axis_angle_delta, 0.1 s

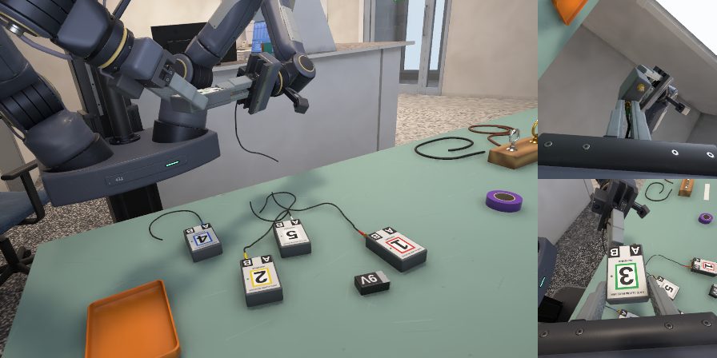R 505 2 277, -16 74 -66, 98 21 0, 54. L 470 86 272, 21 -98 0, 50 10 86, 7. Camera 1022 -207 362, -76 52 -40, 59 80 -9

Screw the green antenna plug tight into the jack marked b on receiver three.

right position: 0.0 0.0 0.0; rotation: 0.90 0.00 0.44 0.1; gripper: 4.4
left position: 0.0 0.0 0.0; rotation: 0.56 -0.76 -0.31 0.2; gripper: 0.0
